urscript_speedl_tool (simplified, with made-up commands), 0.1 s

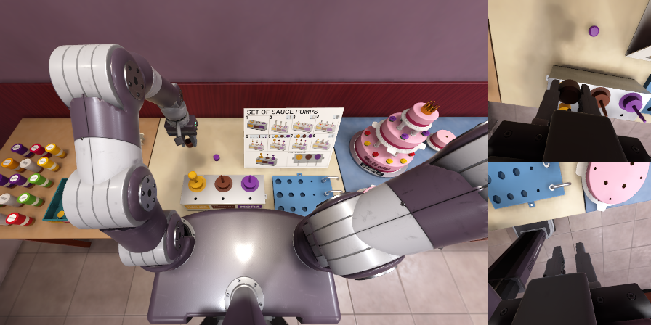R 414 566 134, 1 100 0, 100 -1 0, 21. L -205 614 415, 1 100 0, 100 -1 1, 31. Base. Head 0 62. Camera 884, 0 88 47, 100 0 0

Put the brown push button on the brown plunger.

right: speedl(in_tool([0.000, 0.000, 0.000, 0.00, 0.00, 0.00]), a=5)
right: rq_move(199)
left: speedl(in_tool([0.000, 0.000, 0.000, 0.00, 0.00, 0.00]), a=5)
left: rq_move(198)
set_base([-0.167, 0.165, 0.00])
set_head([0.00, 0.00])
